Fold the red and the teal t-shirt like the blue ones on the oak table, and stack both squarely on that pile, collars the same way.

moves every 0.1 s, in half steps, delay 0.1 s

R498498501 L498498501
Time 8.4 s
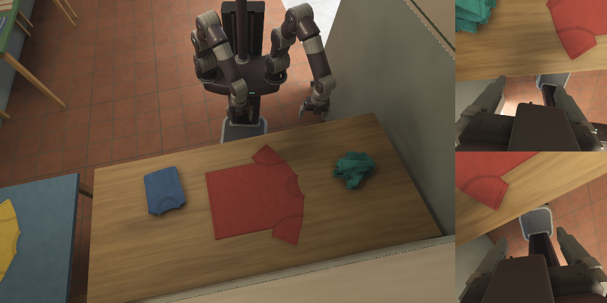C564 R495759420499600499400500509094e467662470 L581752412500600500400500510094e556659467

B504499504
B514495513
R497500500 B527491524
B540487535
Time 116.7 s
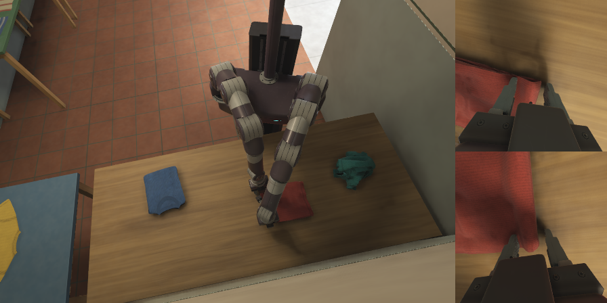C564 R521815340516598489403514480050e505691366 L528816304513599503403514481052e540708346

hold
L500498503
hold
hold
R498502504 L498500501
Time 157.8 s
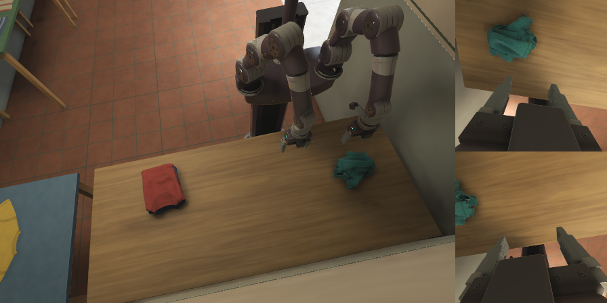C564 R553745370499600500402500481094e534632405 L618745377500600500402500481070e610634422

B504518498
B503512498
B502507499
hold
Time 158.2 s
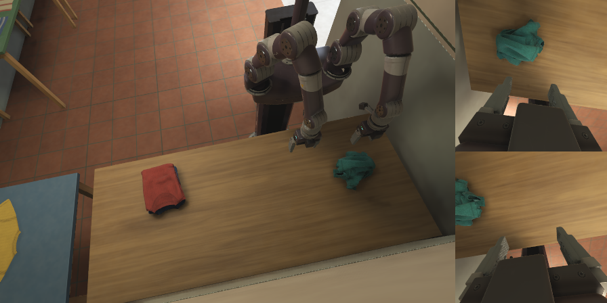C564 R563745369499600500402499482094e542632405 L628745376500600500402500482070e618634421

hold
hold
hold
hold
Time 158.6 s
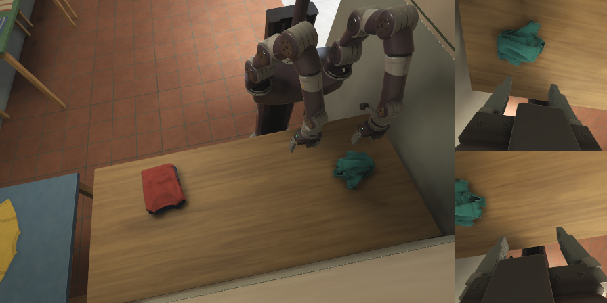C564 R563745369500600500402500482094e543632404 L628745376500600500402500482070e619634421

hold
hold
hold
R487500500499494498500 L493512495505514496500
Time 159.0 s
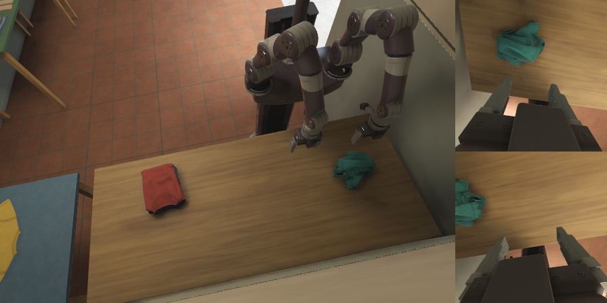C564 R563745369500600500402500482094e543632404 L628745376500600500402500482070e619634421

R477502500500486497496 L490528488508528494503
R473504498500484497500 L489534483511534494500
R473506498500486497500 L489534483511534494505
R473504498499486498500 L489534486509534493500
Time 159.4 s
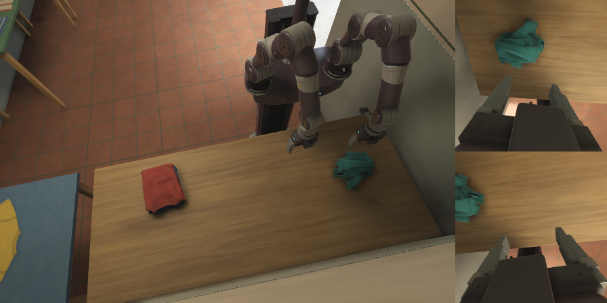C564 R560746369501600500404501474090e540631404 L627751373504600505400504499073e618639414

R473504501498484497496 L490534488509532493500
R474504503498484497500 L490534488509532493500
R474504503499484498500 L487536487509532493503
R473504501499486498500 L487536487509534493500
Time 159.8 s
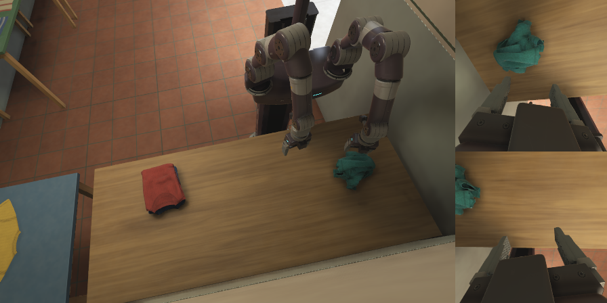C564 R554747368504600499407503463086e537631403 L624759370511599512404508525075e615646406

R473506501499486498496 L487538487509534493500
R475506504499484498500 L488538489508532494500
R475506504496486498500 L490538490508532494503
R475504504496486498500 L488538492509532493500
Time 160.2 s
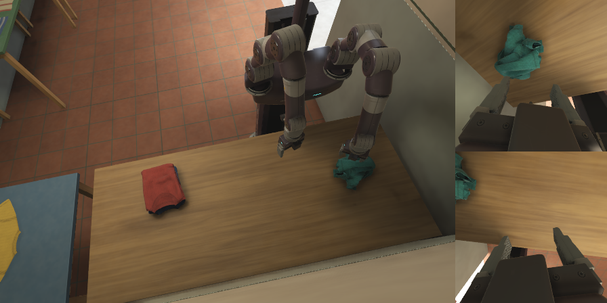C564 R549749368505600499412504453082e534631402 L622766367519597515412510547078e611655399

R474504506497486500496 L487538493509532493500
R474506506497486500500 L487540490509532493500
R474508506497486500500 L487540490509532493504
R474508506497486500500 L487540493509532493500
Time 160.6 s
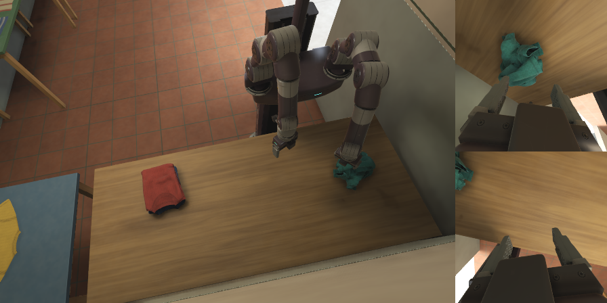C564 R543750369506600498418504443078e531631401 L619775365528594516428510568081e605664394

R475506507497484500496 L487540493509532493500
R476506509497484500500 L488540494509532493500
R476508509496486501500 L489540496509532493503
R475508510496486501500 L488540497509532493500
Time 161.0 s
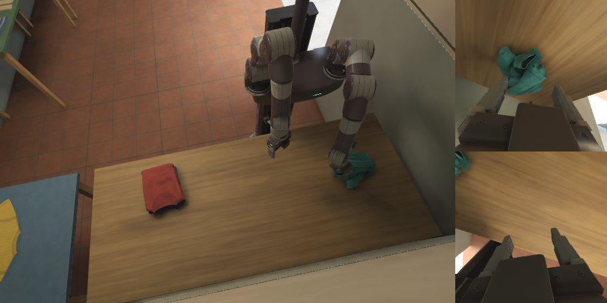C564 R537752370508600496426503433074e527631401 L616786363539591516450507586085e600674390

R475508510496486501496 L488540497508532491500
R475508510496486501500 L488542497508534491500
R478508510498486501500 L488538497509530493500
R488504507498492501500 L492522499506518495500
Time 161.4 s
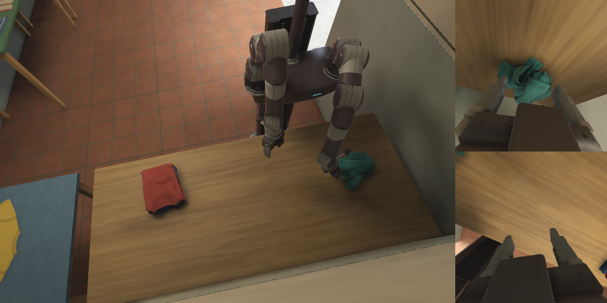C564 R531754372508599494434501425070e524632401 L613796362549587511474502596088e593685389

hold
R500500503
hold
hold
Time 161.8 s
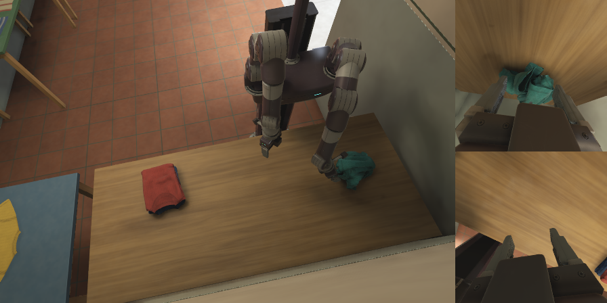C564 R529755373508599493437500423070e523633401 L612799361552585510482500598088e591689388

hold
hold
R502498503 L502498503
R505498503
hold
